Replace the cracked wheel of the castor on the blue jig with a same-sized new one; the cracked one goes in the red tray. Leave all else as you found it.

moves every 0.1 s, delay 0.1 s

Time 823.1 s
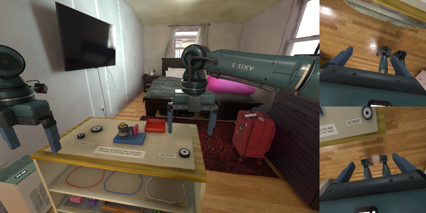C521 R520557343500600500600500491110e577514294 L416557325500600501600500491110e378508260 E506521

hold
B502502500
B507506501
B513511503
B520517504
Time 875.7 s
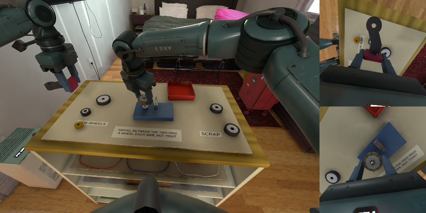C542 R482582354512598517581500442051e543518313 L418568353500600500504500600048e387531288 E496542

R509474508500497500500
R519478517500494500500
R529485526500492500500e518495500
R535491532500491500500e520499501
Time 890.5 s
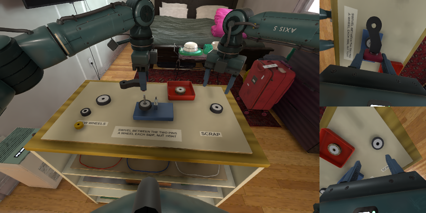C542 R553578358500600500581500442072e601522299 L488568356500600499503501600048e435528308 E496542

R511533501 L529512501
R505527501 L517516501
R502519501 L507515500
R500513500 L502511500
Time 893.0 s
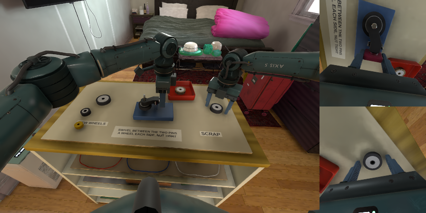C542 R558602358500600500582500442072e602530300 L499589357500600500503500600048e442537310 E496542

R500500500500500500475 L500500500500500500516
hold
hold
hold
hold
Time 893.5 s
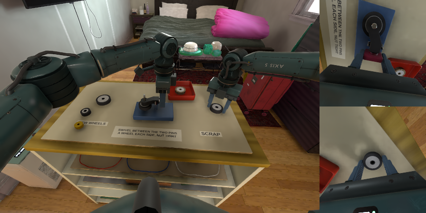C542 R558602358500600500582500442051e602530300 L499589357500600500503500600048e442537310 E496542

hold
hold
R500500500500500500495
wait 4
L500493500
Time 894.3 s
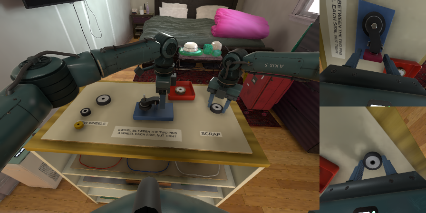C542 R558602358500600500582500442051e602530300 L499589357500600500503500600064e442537310 E496542

R500499500 L500485500
R500492500 L500477500
R499483500 L498473499500499500484
R497471500 L488472496500497500500
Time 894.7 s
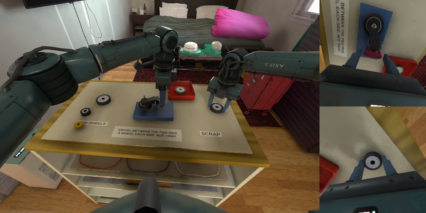C542 R558599358500600500581500442051e603528299 L499582357500600500503500600063e442533309 E496542

R493462499 L476475494500495500500
R484456499 L462481491500494500500
R476456498 L453487487500493500500e450493493
R466461498 L448492485500493500500e446495489
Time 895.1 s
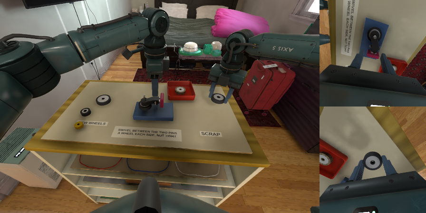C542 R553583358500600500581500442051e600521300 L487572354500600500496500600048e426529308 E496542

R459469498 L448495486500493500500
R453477497 L448497486499492500500
R450485497e468487513 L448500486499492500500
R448491497e465489513 L449501486500493500500
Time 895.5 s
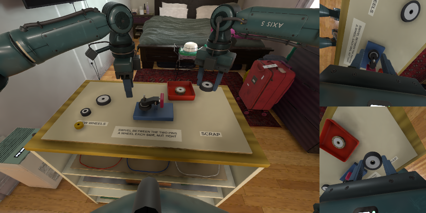C542 R535571357500600500581500442051e587515305 L464570347500600500485500599048e405530300 E496542

R447495497e463494513 L449502486500493500500
R447499497e461497513 L449505486499493500500
R447501497 L448508485499493500500
R447502497 L450514486500493500500
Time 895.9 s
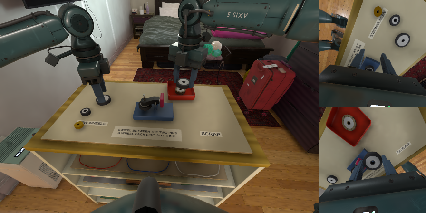C542 R512569355501600500581499442051e570513311 L442572341501600500474500597048e387533289 E496542

R448503497 L453520487500493501500
R452505497 L462526489499493501500
R457507498 L470530491499494500500e483509479
R466509499 L481529495500495500500
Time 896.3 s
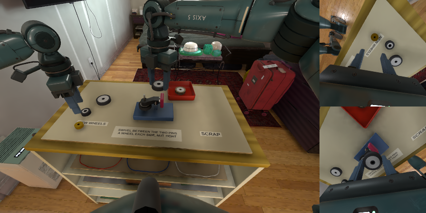C542 R491571354501600500581499442051e552515313 L424581335500600500464500593048e377538277 E496542

R475511499 L489526497500496500500
R486512499 L496521499500497500500
R495510500 L498514500
R500506500 L500507500500499500500
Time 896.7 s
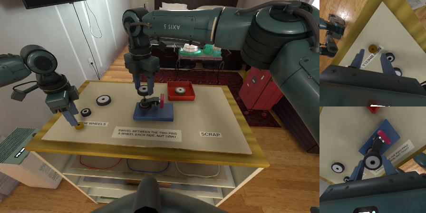C542 R481576353500600500581500442051e546519314 L420592334500600500459500591048e375541275 E496542

hold
R500500500
hold
hold
R500502500
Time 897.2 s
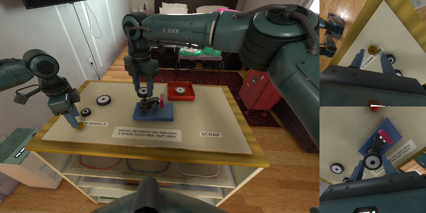C542 R481577353500600500581500442051e546519314 L419593334500600500459500591048e375542275 E496542

R500504500
R500506500
R501506500
R501504500
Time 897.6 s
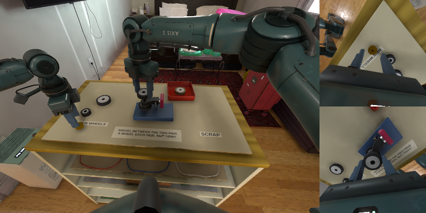C542 R481579353500600500582500442051e546520314 L419593334500600500459500591048e375542275 E496542

hold
hold
R500507500 L500505500
R500513500 L500511500
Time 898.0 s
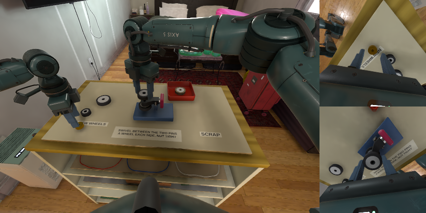C542 R481580353500600500581500442051e546521315 L419594334500600500459500591048e375542275 E496542

R500515500 L500516500
R500511500 L501516500
R500506500 L501513500
L500509500
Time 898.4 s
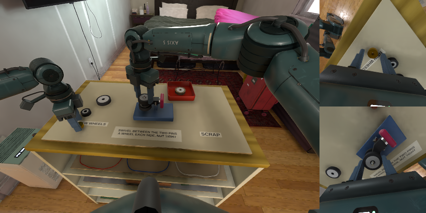C542 R481585353500600500581500442051e546523315 L420600334500600500459500591048e375544275 E496542

L500505500
hold
hold
R500500500500500500516 L500500500500500500478
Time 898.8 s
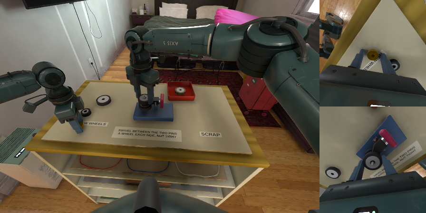C542 R481585353500600500581500442051e546523315 L420601334500600500459500591048e375545275 E496542

hold
hold
hold
hold
